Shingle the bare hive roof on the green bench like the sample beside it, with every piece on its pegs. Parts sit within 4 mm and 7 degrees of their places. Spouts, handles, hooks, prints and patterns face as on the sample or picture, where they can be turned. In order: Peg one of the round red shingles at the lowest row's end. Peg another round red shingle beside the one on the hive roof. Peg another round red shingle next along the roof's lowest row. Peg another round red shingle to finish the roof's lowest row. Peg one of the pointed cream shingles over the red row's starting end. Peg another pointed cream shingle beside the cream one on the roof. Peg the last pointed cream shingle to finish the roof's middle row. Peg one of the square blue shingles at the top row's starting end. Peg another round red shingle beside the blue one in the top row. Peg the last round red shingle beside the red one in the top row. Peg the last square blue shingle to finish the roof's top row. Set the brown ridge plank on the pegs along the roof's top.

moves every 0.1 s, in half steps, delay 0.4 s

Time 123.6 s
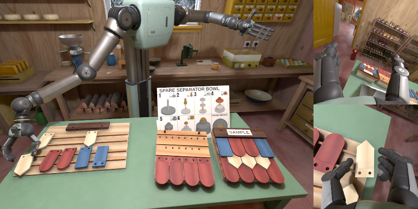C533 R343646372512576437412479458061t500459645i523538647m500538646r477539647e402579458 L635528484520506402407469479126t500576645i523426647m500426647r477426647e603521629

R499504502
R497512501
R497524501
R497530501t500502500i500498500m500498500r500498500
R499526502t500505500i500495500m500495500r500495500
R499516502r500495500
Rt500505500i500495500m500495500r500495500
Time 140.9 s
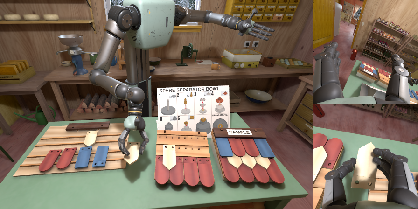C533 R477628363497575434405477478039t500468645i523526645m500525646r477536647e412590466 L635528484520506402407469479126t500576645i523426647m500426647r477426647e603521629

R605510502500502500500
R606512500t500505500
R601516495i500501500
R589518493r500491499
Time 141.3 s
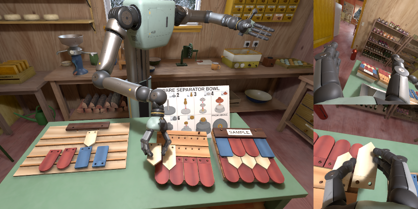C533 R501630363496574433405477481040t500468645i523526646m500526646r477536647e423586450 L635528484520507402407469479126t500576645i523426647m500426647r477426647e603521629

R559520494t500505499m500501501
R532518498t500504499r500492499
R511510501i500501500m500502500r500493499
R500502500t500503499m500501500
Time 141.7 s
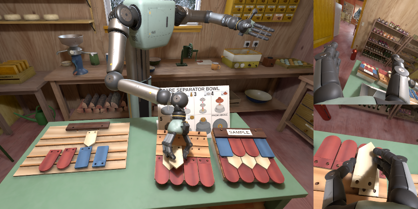C533 R520632362494574433404477482041t500467645i523526646m500526646r477536647e443584441 L635528484520507402407469479126t500576645i523426647m500426647r477426647e603521629

Rt500504499
Rt500506499i500499500m500499500r500490499
Rt500509498i500498499m500498499r500489498
Rm500497499
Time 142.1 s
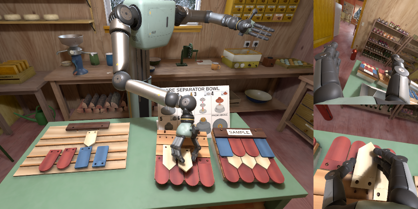C533 R530636361495574433404477482042t500467645i523527646m500527646r477536647e453584441 L635528484520506402407469479126t500576645i523426647m500426647r477426647e603521630

hold
Rm500499500r500491498
Rt500507499
R496498500
Rm500501501r500490499
Rt500506499
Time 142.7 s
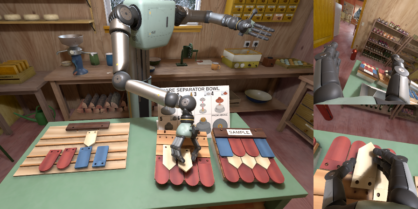C533 R530636361495574433404477482040t500467645i523526645m500525645r477535647e453584441 L635528484520506402407469479126t500576645i523426647m500426647r477426647e603521630

Rr500491499
Rt500505499i500501501
hold
Rm500501500
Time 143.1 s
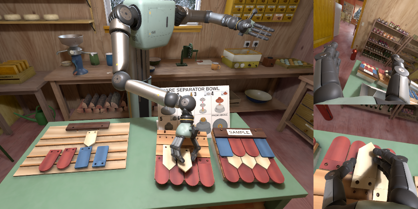C533 R529636361495574433404477482040t500468645i523525645m500526646r477536647e452584441 L635528484520506402407469479126t500576645i523426647m500426647r477426647e603521630

Rt500504500
Ri500501500r500492499
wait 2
R497498510
R499496520500502500500
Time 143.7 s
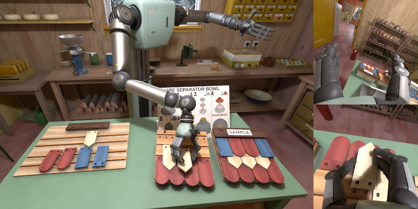C533 R529636361495574433404477482041t500467645i523527646m500527646r477536647e452584441 L635528484520506402407469479126t500576645i523426647m500426647r477426647e603521630

R500496527
R501498530
R498504521
R497510510
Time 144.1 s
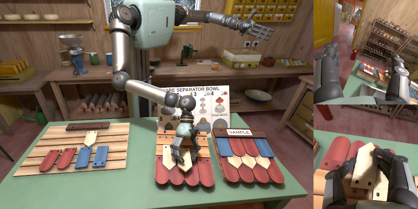C533 R529636362495574433404477482042t500467646i523527646m500527646r477536647e452584441 L635528484520506402407469479126t500576645i523426647m500426647r477426647e603521630

R498510504e506496496
R498508504
R497504501
hold
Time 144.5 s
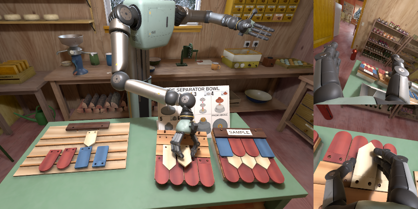C533 R530636367494574433404477483042t500467646i523527646m500527646r477536647e451584441 L635528484520506402407469479126t500576645i523426647m500426647r477426647e603521630

hold
hold
hold
Rt500502500r500496500
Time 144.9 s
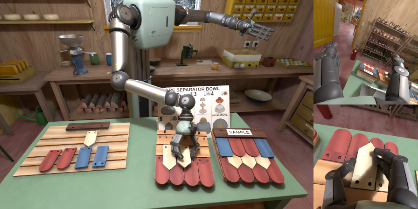C533 R530639368494574433404477483042t500467646i523527646m500527646r477536647e451584441 L635528484520506402407469479126t500576645i523426647m500426647r477426647e603520630

Rt500501500r500499500
R497496501t500499500i500501500m500501500r500501500
hold
Rt500499500i500502500m500502500r500501500
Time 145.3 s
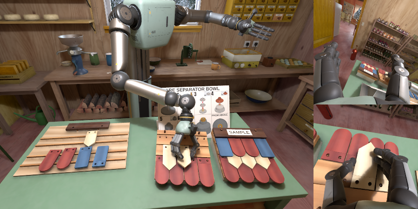C533 R530639368494574433404477483042t500467646i523527646m500527646r477536647e451584441 L635528484520506402407469479126t500576645i523426647m500426647r477426647e603520629

R497496501t500498500i500502500m500502500r500501500
R497484501t500494500i500506500m500506500r500505500
R491470500t500493499i500509500m500510500r500506499
R462466508502500501500t500495499i500508500r500504499
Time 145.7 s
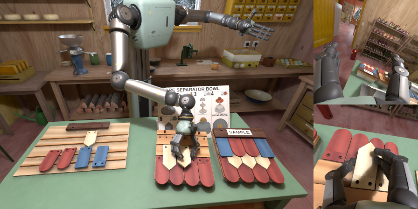C533 R530638368494574433404477483044t500466646i523528646m500528646r477537647e451584441 L635528484520506402407469479126t500576645i523426647m500426647r477426647e603520630

R431468517504500500500
R410478519505498496500r500499500
R401486519504496493500r500498500
R401494519504494493500i500501500r500497500
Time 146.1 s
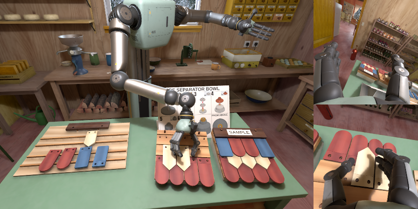C533 R530636368494574433404477483050t500463646i523532646m500531646r477540647e450583440 L635528484520506402407469479126t500576645i523426647m500426647r477426647e603520629

R404498516502494492500r500497500
R404500516500494491500e423516580
R404500516497494492500e429512587
R403502518495494493500
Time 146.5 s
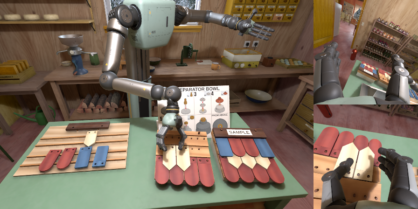C533 R515630371497576435404479481061t500459645i523538646m500538646r477542646e432586447 L635528484520506402407469479126t500576645i523426647m500426647r477426647e603520630

R400504521495494493500
R401504524495494493500e451496596
R400506525494494495500
R401506528494496499500
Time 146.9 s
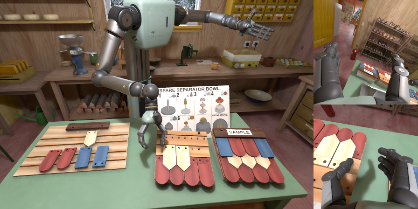C533 R492630376506577436404486474061t500459645i523538646m500538646r477539646e415591466 L635528484520506402407469479126t500576645i523426647m500426647r477426647e603521629

R398508533496496500500e441464571
R400510537495494502500e441456567
R399510540496494503500e446452567
R402512542497496505500e453450561
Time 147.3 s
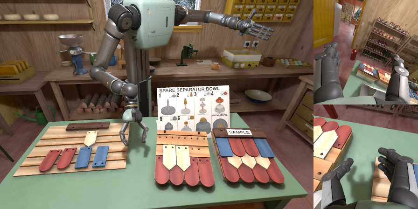C533 R471631381513574434405490470061t500459645i523538646m500538646r477539646e404590488 L635528484520506402407469479126t500576645i523426647m500426647r477426647e603521629

R404512543499498506500e459448558
R405514546503498508500e464448553
R407516547504496509500e472452551
R408520549506496510500e497474559
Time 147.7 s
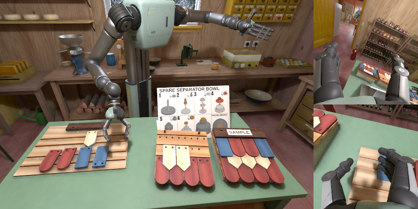C533 R450633389515572432407488466061t500459645i523538646m500538646r477539646e391581504 L635528484520506402407469479126t500576645i523426647m500426647r477426647e603521629

R409522546509498509500e525502562
R417528543512500508500e537516550
R427532537512500506500e532518534
R449532526e530520520
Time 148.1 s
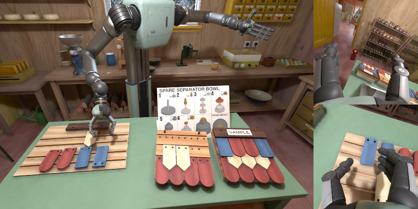C533 R429637399513573433409483463061t500459645i523538646m500538646r477539646e383570516 L635528484520506402407469479126t500576645i523426647m500426647r477426647e604521629

R471526512504500502500e521516508
R489516504
hold
hold
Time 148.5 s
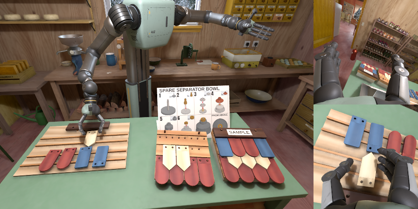C533 R413642407509578438410480461061t500459645i523538646m500538646r477539646e389571527 L635528484520506402407469479126t500576645i523426647m500426647r477426647e604521629

hold
hold
hold
R500500500
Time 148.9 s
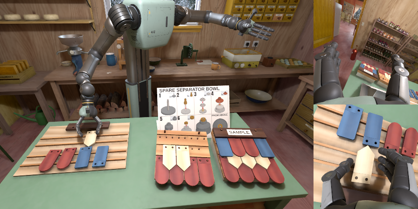C533 R407646410508580440410480461061t500459645i523538646m500538646r477539646e392573528 L635528484520506402407469479126t500576645i523426647m500426647r477426647e604521629

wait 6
R498508499
R498516499
R498528499501500498500
R498536499t500502500i500498500m500498500r500498500
R498530499t500505500i500495500m500495500r500495500
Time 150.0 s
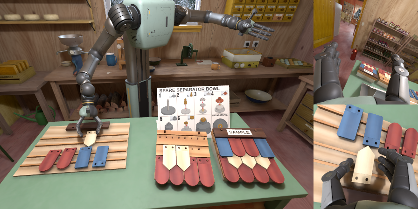C533 R408647410508580440410480461061t500459645i523538646m500538646r477539646e392574528 L635528484520506402407469479126t500576645i523426647m500426647r477426647e604521629

R499520502
R499510502t500505500i500495500m500495500r500495500
Rt500505500i500495500m500495500r500495500
Rt500501500r500499500
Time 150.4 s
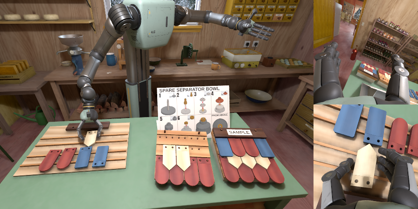C533 R408653409509580441410481461060t500460645i523538646m500538646r477538646e394576527 L635528484520506402407469479126t500576645i523426647m500426647r477426647e604521629

Rt500512498i500495499m500495499r500494499
Rt500525493i500490498m500490498r500487498
R497498501t500534488i500485496m500485496r500481496
R497486501t500526491i500490498m500490498
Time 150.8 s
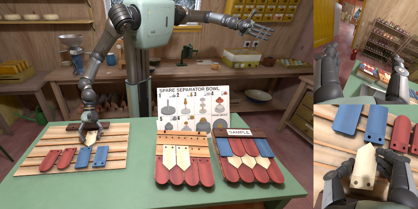C533 R408655409509580440410481461051t500464645i523532646m500533647r477534647e395577527 L635528484520506402407469479126t500576645i523426647m500426647r477426647e604521629

R501470498t500520494i500493499m500493499r500477496
R519450485t500510498i500501501m500501502r500478497
R537436472t500505500i500505502m500505502r500481498
R558438456t500502500i500507502m500508502r500483498
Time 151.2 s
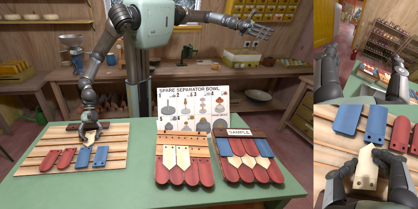C533 R408654409509580440410480461030t500474643i523520644m500522644r477540647e395577527 L635528484520506402407469479126t500576645i523426647m500426647r477426647e604521629

R574452448500502500500t500501500i500506502m500509502r500485498e499524444
R584464441500504500500t500501500i500505501r500487498e511534434
R587472439498504499500t500501500m500499500r500489499e521540428
R589478440498504499500t500501500i500503501m500498500e529542425
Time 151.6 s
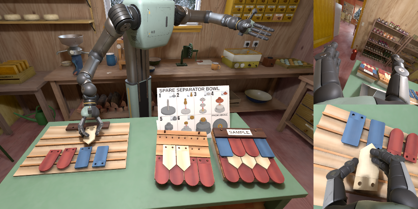C533 R412645406509580440410481461030t500473644i523519644m500522645r477541648e393576525 L635528484520506402407469479126t500576645i523426647m500426647r477426647e604521629

R589482444i500502500r500491499e535538426
R590484447499504502500i500502500r500493499e540534426
R592486451497504501500t500502500m500501500e540528426
R595488454498504499500t500503499r500493499e536522424
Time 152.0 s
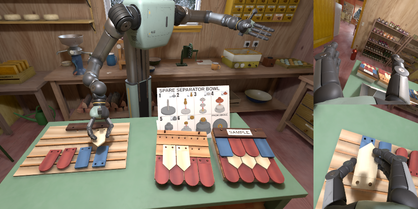C533 R430636394508579440409480463043t500468645i523525646m500529647r477537647e395583511 L635528484520507402407469479126t500576645i523426647m500426647r477426647e604521629

R597488455498504499500t500504499m500500499e533512418
R600490459498506499500t500505499i500499500r500491499e529504412
R599492465498506499500t500508498i500498499m500498499r500489498e530498410
R601494468498504499500t500509498i500497499m500497499e535494408
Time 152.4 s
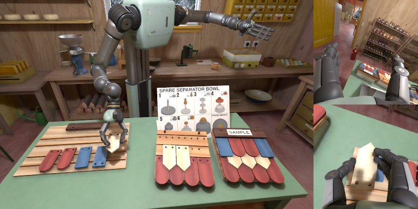C533 R452632380505579439408479466043t500466646i523528646m500528647r477536647e403590495 L635528484520507402407469479126t500576645i523426647m500426647r477426647e603521629

R604494472498504499500m500498500r500489498e544490408
R606494477498506499500r500490498e554488411
R606496482e564486418
R606498486498504499500t500507499r500491498e573486427
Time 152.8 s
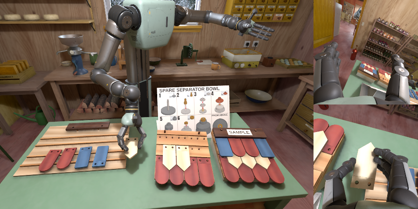C533 R474631371502578438407479471042t500467645i523527646m500527646r477535647e410592476 L635528484520507402407469479126t500576645i523426647m500426647r477426647e603521629

R607498489498506499500t500506499i500501500e581486433
R608502494500506500500t500505499i500501501m500501500r500491499
R609502493498504499500
R606506494498504499500
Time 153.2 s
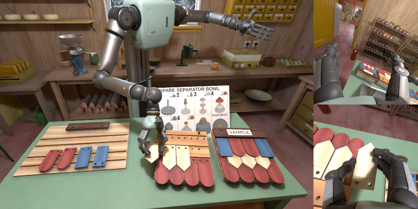C533 R498630366500578437406479475040t500468645i523525645m500525646r477536647e421589456 L635528484520506402407469479126t500576645i523426647m500426647r477426647e603521629

R607508492
R599512490500502500500
R590516487
R560518488
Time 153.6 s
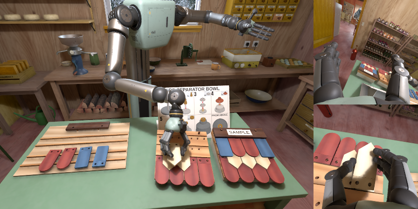C533 R521631363496577436404478480040t500467645i523526646m500526646r477536647e440585443 L635528484520506402407469479126t500576645i523426647m500426647r477426647e603521629

R533518492
R511512496
hold
hold
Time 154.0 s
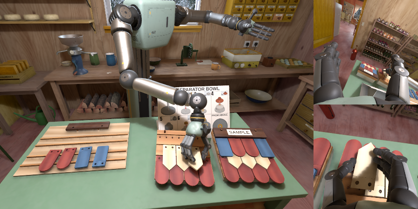C533 R540634361495577436404478482041t500467645i523526646m500526646r477536647e462581439 L635528484520506402407469479126t500576645i523426647m500426647r477426647e603521630

hold
hold
hold
hold
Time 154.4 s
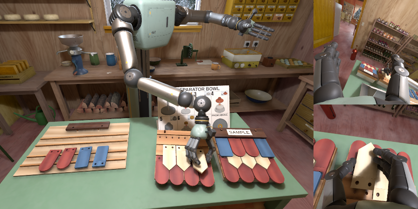C533 R545637360495577436404478481041t500467645i523526646m500526646r477536647e468580439 L635528484520506402407469479126t500576645i523426647m500426647r477426647e603521630

R495498502
hold
hold
hold
hold
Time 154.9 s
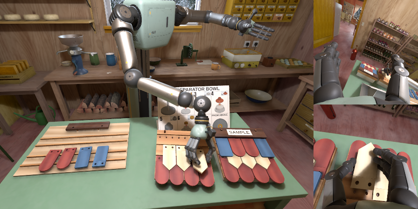C533 R545637360495577436404478481041t500467645i523526646m500526646r477536647e468580439 L635528484520506402407469479126t500576645i523426647m500426647r477426647e603521630

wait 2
R497496510
R497494519502502501500
R498496526
R502498528
R499504520
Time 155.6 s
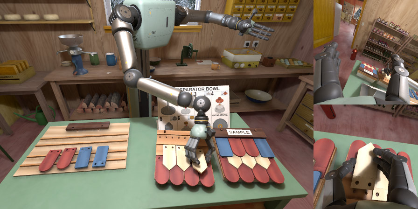C533 R545637360495577436404478481041t500467645i523526646m500526646r477536647e468580439 L635528484520506402407469479126t500576645i523426647m500426647r477426647e603521630

R497508510
R498510504
R499510502
hold
